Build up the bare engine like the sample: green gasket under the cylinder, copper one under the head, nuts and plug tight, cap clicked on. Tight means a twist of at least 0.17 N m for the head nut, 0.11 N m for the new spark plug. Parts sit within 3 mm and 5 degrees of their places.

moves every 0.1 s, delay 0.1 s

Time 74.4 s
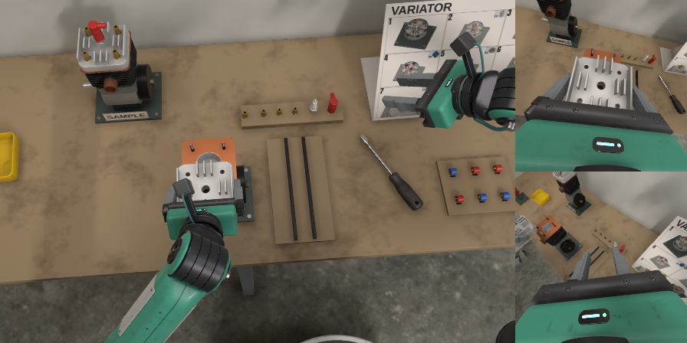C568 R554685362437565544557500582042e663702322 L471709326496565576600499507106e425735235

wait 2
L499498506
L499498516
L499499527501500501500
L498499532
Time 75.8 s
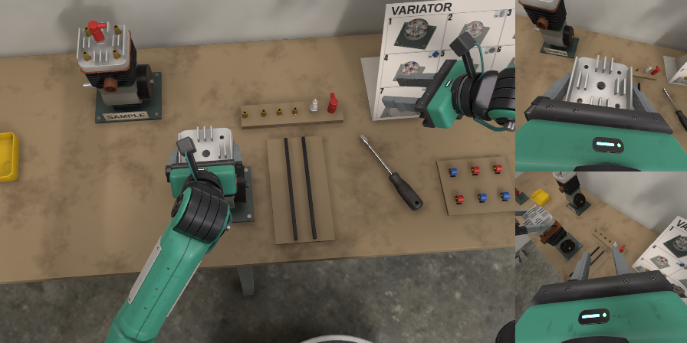C568 R554685362437565544557500582042e663702322 L470713346495563577600500507106e430734242

hold
L499499498500500500500
L500501498
L500503498
L500503498
L500503498
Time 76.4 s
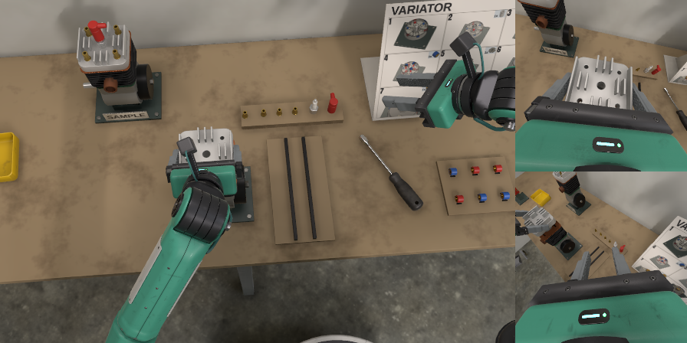C568 R554685362437565544557500582042e663702322 L470714346495564577600500507106e430734242

L500503498
L500503498
L500503498
L500503498
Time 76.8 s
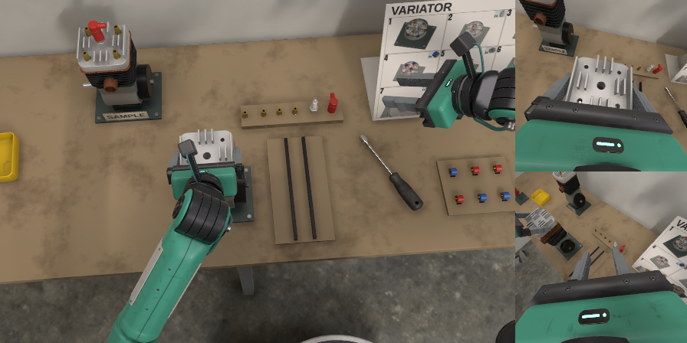C568 R554685362437565544557500582042e663702322 L470717346495564577600500507106e430735241

L500502498
L500502498
L500502498
L500503498
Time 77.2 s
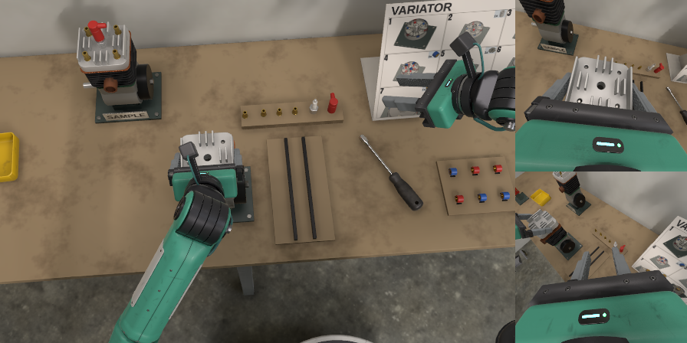C568 R554685362437565544557500582042e663702322 L470719346495564577600500507106e430737240

L499503498
L500503498
L500503498
hold
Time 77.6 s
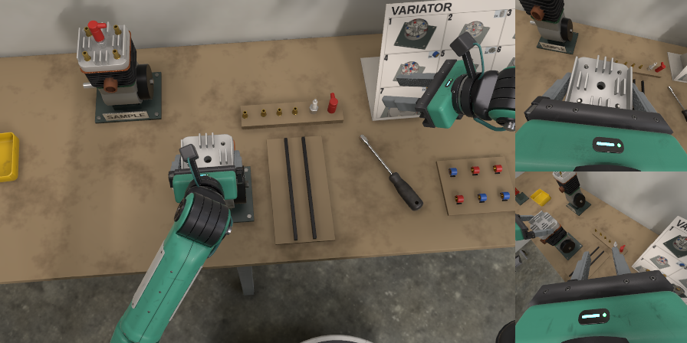C568 R554685362437565544557500582042e663702322 L470721346495564577600500507106e430738239

hold
L500497498
hold
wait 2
R493502501499499498484 L500499498500500500514
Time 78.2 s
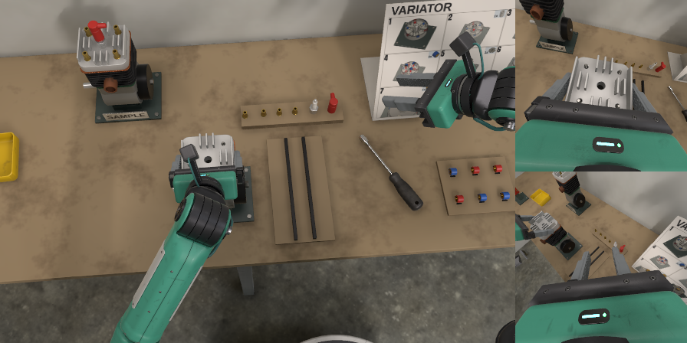C568 R554685362437565544557500582042e663702322 L470721346495564577600499507106e430738239

R485508506497499496500
R474516511495499493500 L499501499
R467523514494498490500 L499502498
R463529514493498488500 L500495493
